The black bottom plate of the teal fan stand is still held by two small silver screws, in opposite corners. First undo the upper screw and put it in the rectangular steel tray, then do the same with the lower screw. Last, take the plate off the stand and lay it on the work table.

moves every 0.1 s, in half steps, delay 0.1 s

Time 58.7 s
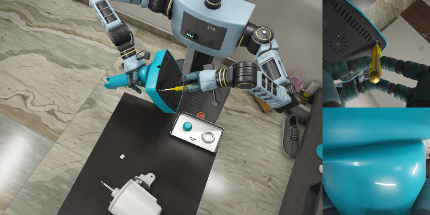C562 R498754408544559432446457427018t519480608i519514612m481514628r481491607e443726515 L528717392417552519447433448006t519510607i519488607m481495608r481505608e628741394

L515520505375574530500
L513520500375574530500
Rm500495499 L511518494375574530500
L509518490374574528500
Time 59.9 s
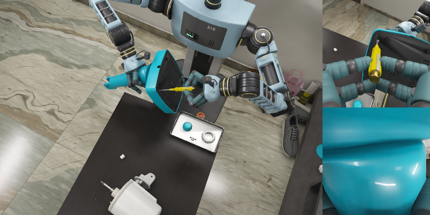C562 R498754408544559432446457427018t519480608i519514612m481515628r481491607e443726515 L531723388414548518508479597006t519510607i519488607m481495608r481505608e629752395

hold
L504498505504498499500
L505498507506496498500
L505498507506496498500
hold
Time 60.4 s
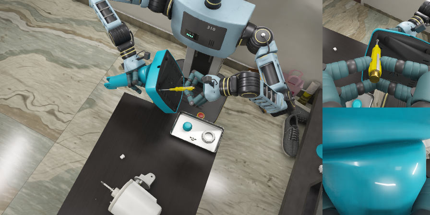C562 R498754408544559432446457427018t519480608i519514612m481515628r481491607e443726515 L531723388414548518507477597006t519510607i519488607m481495608r481505608e629752395

hold
hold
Rm500495500r500517470
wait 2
Rm500493499 L501498502496502501500
L499498503492504503500
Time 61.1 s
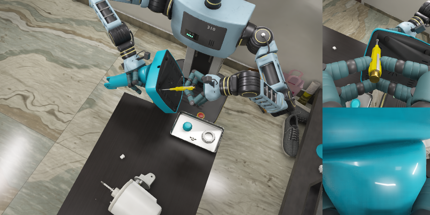C562 R498754408544559432446457427018t519480608i519514612m481516629r481491607e443726515 L532723388414548518506476597006t519510607i519488607m481495608r481505608e629752395

L497500503492506503500
L495502504494504502500
hold
L497502503
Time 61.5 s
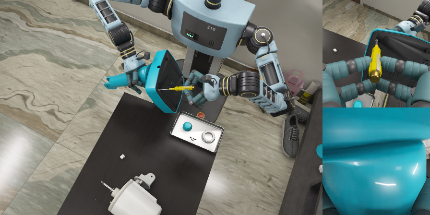C562 R498754408544559432446457428018t519480608i519514612m481516629r481491607e443726515 L531723389414548518509479597006t519510607i519488606m481495608r481505608e629752395

hold
L499500503
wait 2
R503496503499498498500 L503498501
L507496502
Rt500512491m500492498
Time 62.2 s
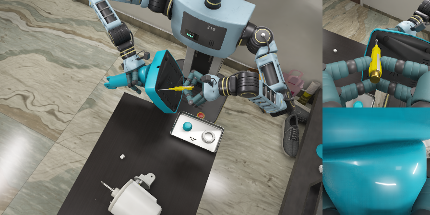C562 R497754408544559432446457428018t519480608i519514612m481516629r481491607e443726516 L531724389414548518509480597006t519510607i519488606m481495608r481505608e629752395

L504496501
L501498502
L499500503
hold
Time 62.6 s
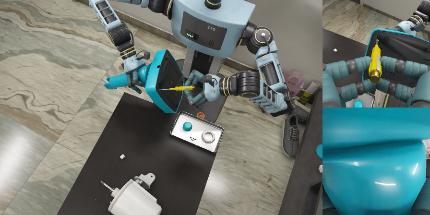C562 R498754408545558432446457427017t519481608i519514612m481515629r481491607e443726516 L531723388414548518509479597006t519510607i519488606m481495608r481505608e629752395

R501496502
L501500502
hold
hold
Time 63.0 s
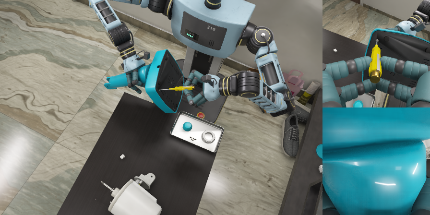C562 R498754408545558432446457427017t519481608i519514612m481515629r481491607e443726516 L531723389414548518509479597006t519510607i519488606m481495608r481505608e629752395

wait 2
L499500504
L498500505
hold
L497502503
hold
